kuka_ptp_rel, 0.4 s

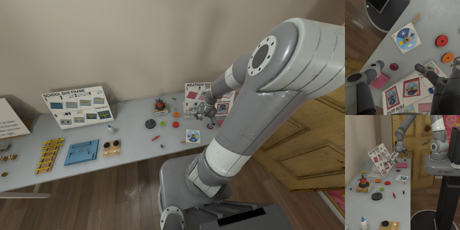R joints 52 12 30 134 -22 42 -64, 397 -147 1030, -1 -1 -100, 76 65 -1, 80, tips 0 -61 176, 30 124 157, 0 42 173, -30 124 157. Torso joints 847. Base. Camera 12 143 1706, 57 -11 -81, -19 -98 0

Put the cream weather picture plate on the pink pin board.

PTP_REL {A1 -14.25, A2 7.24, A3 -9.97, A4 6.19, A5 -2.93, A6 -15.62, A7 40.00}
GRIP(56.8)
SET_thumb({thumb_x 0.0, thumb_y 12.1, thumb_z -7.0})
SET_middle({middle_x 0.0, middle_y -5.6, middle_z -6.3})
